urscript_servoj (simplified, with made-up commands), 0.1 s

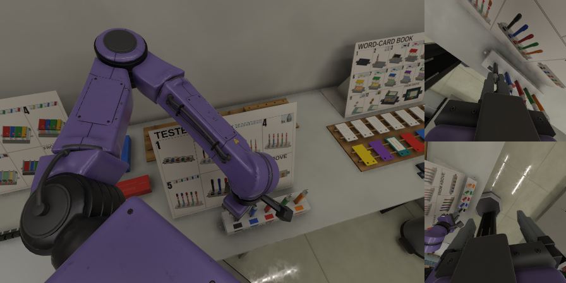R joints 170 39 42 112 -1 -108 80, 380 -187 416, 0 0 -100, 0 -100 0, 94. L joints 106 39 68 139 -65 -87 -155, 289 86 128, -1 0 -100, 99 -15 -1, 11. Torso joints 764. Base. Head 36 54. Camera 109 43 671, 48 35 -81, 59 -81 0
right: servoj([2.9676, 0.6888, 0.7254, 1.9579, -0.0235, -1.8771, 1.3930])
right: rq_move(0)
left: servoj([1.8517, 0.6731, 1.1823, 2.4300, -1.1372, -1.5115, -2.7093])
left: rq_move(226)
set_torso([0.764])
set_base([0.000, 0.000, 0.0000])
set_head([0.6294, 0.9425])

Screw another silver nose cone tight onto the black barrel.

left: servoj([1.8612, 0.6775, 1.1733, 2.4367, -1.1487, -1.4954, -2.6440])
left: rq_move(185)
set_base([0.000, 0.000, -0.0002])
set_head([0.6265, 0.9411])
